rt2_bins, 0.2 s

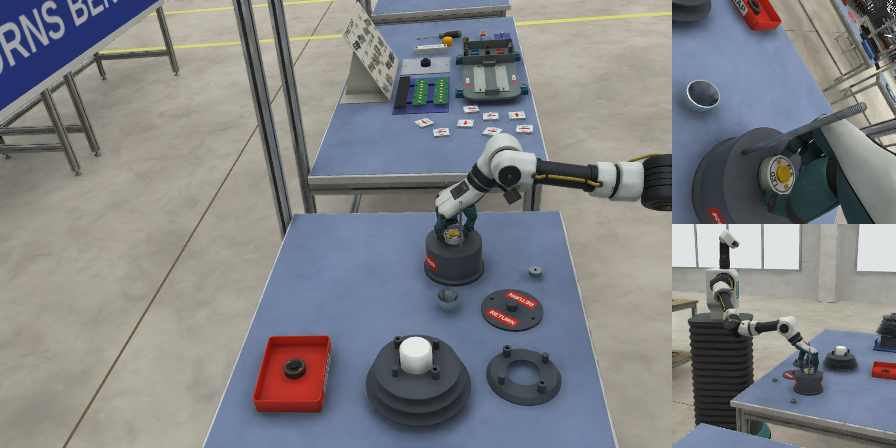R 518 -614 96, 0 -17 -98, 100 0 0, 25, tips 14 19 124, 15 72 125, 7 45 63, -10 43 56, -22 42 51. Base. Camera 885 477 923, -8 -83 -56, -98 17 -12

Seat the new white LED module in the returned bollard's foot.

0 128 128 134 128 128 128 182 128 120 129 127 136 129 128 128 128 128 128 128 128 128 128 128 128 128
